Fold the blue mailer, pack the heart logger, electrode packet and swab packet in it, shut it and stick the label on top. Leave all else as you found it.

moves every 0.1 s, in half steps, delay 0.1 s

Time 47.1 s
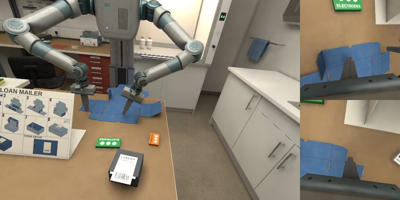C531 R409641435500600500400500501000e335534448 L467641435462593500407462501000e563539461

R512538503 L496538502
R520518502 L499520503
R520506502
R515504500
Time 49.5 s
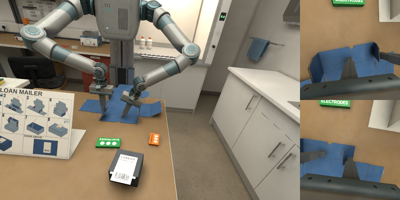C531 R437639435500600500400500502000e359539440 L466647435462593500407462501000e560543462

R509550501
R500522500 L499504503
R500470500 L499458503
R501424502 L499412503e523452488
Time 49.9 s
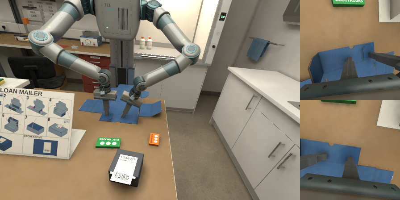C531 R441646435500600500400500502000e364543441 L466647435462593500407462501000e560543462

R502382499500496500500 L498406501e522448486
R499370498500486500500 L495436509
R491400484500450500500 L475478533501502506500
R480440469501412502500e492428477 L449498554500500515500
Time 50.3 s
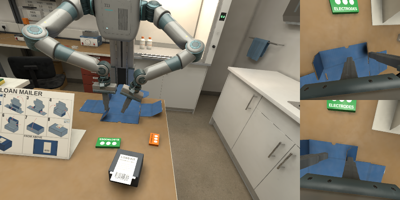C531 R441629435501600499400501497000e361532437 L466635435462593500407462501000e564537460

R473474457501384502500e494434481 L432508570500500522500
R470490450501372502500e496442484 L425510578499500524500
R470494450500370500500e493450488 L425510580499500524500
R470494450500370500500 L425508580499500524500
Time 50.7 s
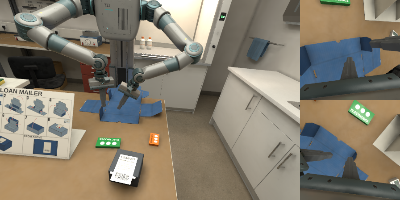C531 R438625429500600500416500446000e360523435 L457636444454589500411454501000e563542464

R469496452500370500500 L425506578501500523500
R469496452500372500500 L426506577501500523500
R478498464500404500500 L444504558501500517500
R487498479500444500500 L467502536500500511500
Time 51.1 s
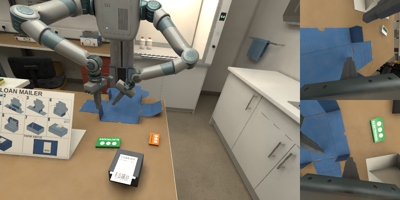C531 R433624420500600500474500404000e359517433 L445637457443582501418443501000e562552470

R495498493500476500500
hold
hold
hold
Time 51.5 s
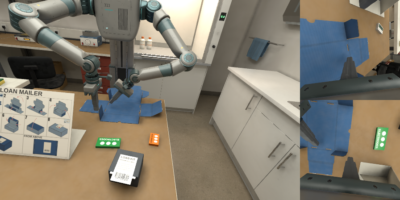C531 R432624417500600500498500400000e359515433 L441638461439579501421439501000e561556472

R503530501 L502520499e494500496
R506560499500498500500 L504540498500498500500e492508501
R509586501 L506558498e487516505
R509588501 L506560498500496500500e488520507
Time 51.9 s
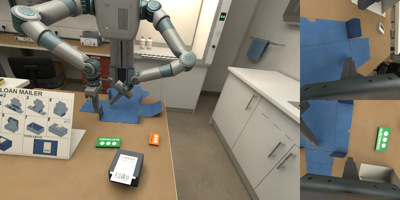C531 R432630417500600500499500400000e360518433 L441642460439579501421439501000e561557472

R507562512497498499500 L504542498
R504526524497498499500 L501522502
R500492530
R498472531
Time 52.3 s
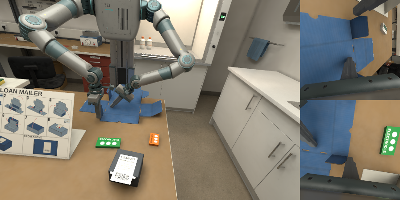C531 R434639419500600500500500400000e364526435 L442647460437578500422437500000e560559473

R498462536
R497460545e489470494
R498458555e491474495
R498460566
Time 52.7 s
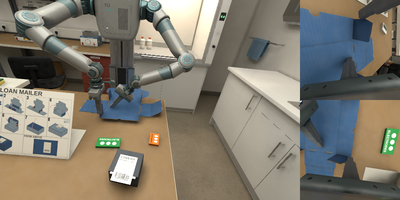C531 R434632425500600498500498400000e361521434 L442647460437578500422437500000e560559474

R499468574
R499476579
R498488581
R499500583
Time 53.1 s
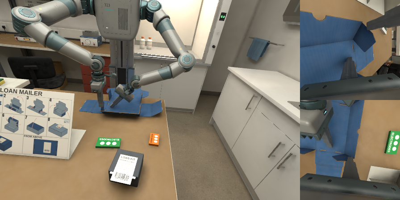C531 R434628436500600498500498400000e359520434 L442647460437578500422437500000e560559473

R499516583
R498526577e507530506
R498524557
R497512534
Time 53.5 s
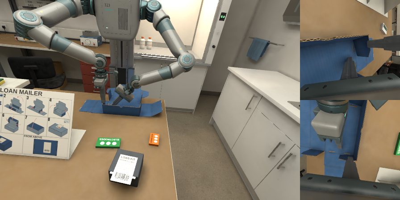C531 R434629447500600499500499400000e359523435 L442647460437578500422437500000e560559473

R498482531
R498458551503500501540
R499450574498500501540
R499460594494500501540
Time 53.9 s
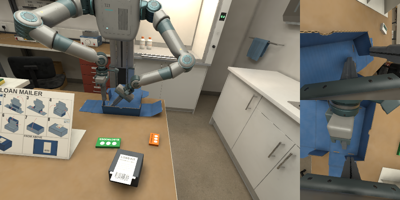C531 R434625454500600498500498400033e360522434 L442647460437578500422437500000e560559473

R500478611489500500540e530534505
R498490618487500499540e543550508
R500496622485500500540e557566512
R497504616485500500540e564578518
